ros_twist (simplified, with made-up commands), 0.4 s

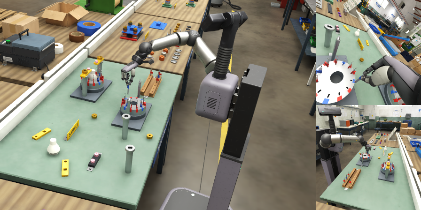R 496 40 162, -15 19 -97, 68 73 4, 0, tips 12 32 104, 14 45 106, 6 37 61, -9 34 54. Base. Camera -157 1504 1000, 27 -82 -51, -92 -37 11

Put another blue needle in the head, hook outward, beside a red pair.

twist: {linear: {x: -0.005, y: 0.015, z: -0.035}, angular: {x: 0.01, y: 0.00, z: 0.26}}
gripper: {position: 0.000}
thumb: {thumb_x: 0.000, thumb_y: 0.000, thumb_z: 0.000}
index: {index_x: 0.000, index_y: 0.000, index_z: 0.000}
middle: {middle_x: 0.000, middle_y: 0.000, middle_z: 0.000}
ring: {ring_x: 0.000, ring_y: 0.000, ring_z: 0.000}
cmd_vel: {linear: {x: 0.000, y: 0.000}, angular: {z: 0.000}}
